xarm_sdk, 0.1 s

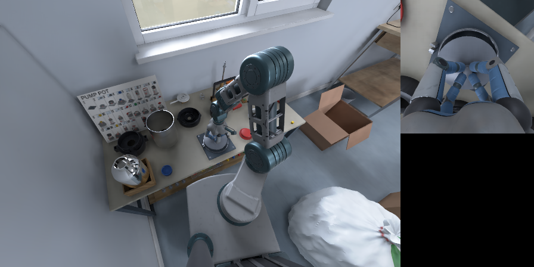R 434 -1 52, 0 1 -100, 0 100 1, 17, tips 0 -19 155, 20 0 156, 0 17 155, -16 0 155. Base. Camera 9 153 784, 53 -8 -84, -14 -99 0
arm.set_servo_cartesian([434.2, -0.6, 51.7, 179.7, 0.0, -180.0])
arm.set_gripper_position(89)
arm.move_thumb(0.0, -18.7, 155.3)
arm.move_index(19.7, 0.0, 155.8)
arm.move_middle(0.0, 17.0, 154.9)
arm.move_ring(-16.0, 0.0, 154.6)
base.move(0.0, 0.0, 0.0)

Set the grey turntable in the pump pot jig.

arm.set_servo_cartesian([432.1, -1.3, 51.6, 179.8, 0.0, -180.0])
arm.set_gripper_position(9)
arm.move_thumb(0.0, -4.1, 147.7)
arm.move_index(-5.3, 2.0, 140.8)
arm.move_middle(-1.0, -4.0, 141.9)
arm.move_ring(4.9, 2.0, 141.7)
